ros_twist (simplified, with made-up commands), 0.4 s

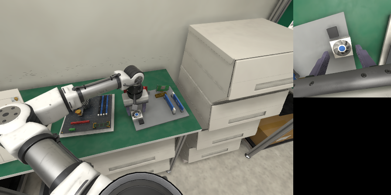R 677 -2 48, 1 1 -100, -18 98 0, 66. Base. Camera 249 -8 596, 69 -7 -72, -10 -99 0

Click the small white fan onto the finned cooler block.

twist: {linear: {x: 0.000, y: 0.000, z: -0.050}, angular: {x: -0.01, y: 0.02, z: 0.00}}
gripper: {position: 0.066}
cmd_vel: {linear: {x: 0.000, y: 0.000}, angular: {z: 0.000}}
